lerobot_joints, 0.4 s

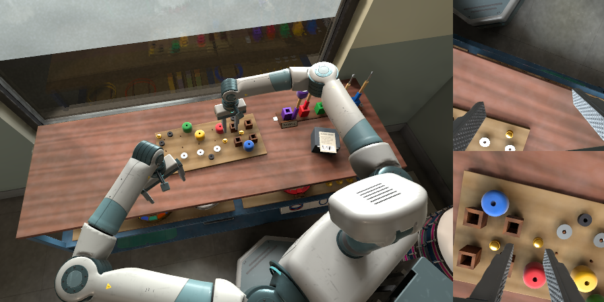R joints 92 29 -102 83 -87 79 -105, 686 -168 143, 0 0 -100, 36 93 0, 44. L joints 93 46 -86 110 -86 95 -115, 570 235 253, 0 0 -100, 0 100 0, 128. Torso joints 727. Base. Camera 143 285 1176, 39 -30 -87, -63 -77 -1
{"right_j1.pos": 91.9, "right_j2.pos": 28.7, "right_j3.pos": -102.3, "right_j4.pos": 83.3, "right_j5.pos": -87.0, "right_j6.pos": 78.9, "right_j7.pos": -104.7, "right_grip.pos": 35, "left_j1.pos": 93.1, "left_j2.pos": 45.7, "left_j3.pos": -86.0, "left_j4.pos": 110.1, "left_j5.pos": -86.0, "left_j6.pos": 95.1, "left_j7.pos": -115.3, "left_grip.pos": 100, "t1.pos": 726.5, "forward.pos": 0.0, "left.pos": 0.0, "turn_left.pos": 0.0}

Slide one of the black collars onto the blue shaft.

{"right_j1.pos": 87.7, "right_j2.pos": 17.0, "right_j3.pos": -103.1, "right_j4.pos": 78.6, "right_j5.pos": -89.9, "right_j6.pos": 75.9, "right_j7.pos": -93.8, "right_grip.pos": 35, "left_j1.pos": 93.2, "left_j2.pos": 45.7, "left_j3.pos": -86.0, "left_j4.pos": 110.1, "left_j5.pos": -85.9, "left_j6.pos": 95.1, "left_j7.pos": -115.3, "left_grip.pos": 100, "t1.pos": 726.1, "forward.pos": 0.0, "left.pos": 0.1, "turn_left.pos": 0.0}
